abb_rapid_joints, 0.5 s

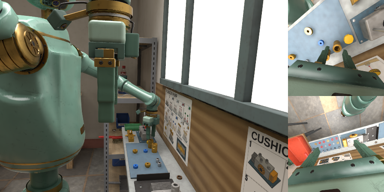R joints 17 137 -17 130 150 -76 40, 277 -401 414, 0 0 -100, 0 100 0, 110. L joints 61 51 -83 83 95 -82 17, 461 340 75, -1 0 -100, 66 75 0, 43. Torso joints 435. Base. Camera 299 -715 480, 11 98 -16, 99 -10 3
T_ROB_R: MoveAbsJ [17.2,136.6,-17.0,130.0,149.9,-76.5,39.5], vmax, fine, tool0;
T_ROB_R: g_MoveTo 110.0;
T_ROB_L: MoveAbsJ [60.7,51.2,-83.2,83.2,95.4,-82.5,16.7], vmax, fine, tool0;
T_ROB_L: g_MoveTo 43.4;
Set_torso [435.4];
Set_base [0.0,0.0,0.0];

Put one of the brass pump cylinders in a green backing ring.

T_ROB_R: MoveAbsJ [17.1,136.5,-17.0,130.0,149.9,-76.5,39.5], vmax, fine, tool0;
T_ROB_L: MoveAbsJ [59.2,50.1,-83.0,80.3,94.0,-80.1,14.3], vmax, fine, tool0;
Set_base [-0.1,-0.1,0.0];
